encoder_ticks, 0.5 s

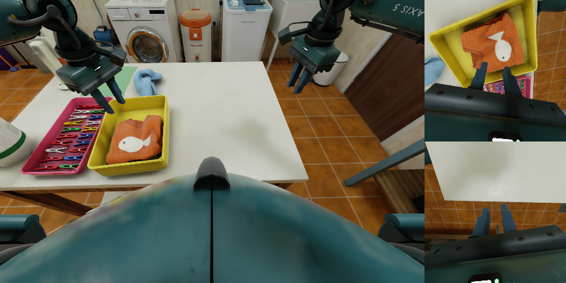R joints 103 46 -97 90 -81 92 -63, 504 -246 1065, 0 1 -100, 96 28 0, 24. L joints 103 58 -95 108 -81 93 -64, 431 264 1060, -1 -1 -100, -92 40 1, 33. Torso joints 437. Base. Head 0 55. Camera 101 0 1354, 57 0 -82, 0 -100 0
3216,2575,941,3074,1128,3090,1337,24,3215,2712,964,3280,1127,3107,1324,33,437,0,0,2048,2047,2674

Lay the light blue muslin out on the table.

3216,2575,941,3074,1128,3090,1337,24,3191,2623,982,3080,1107,3118,973,32,437,0,0,2048,2046,2673
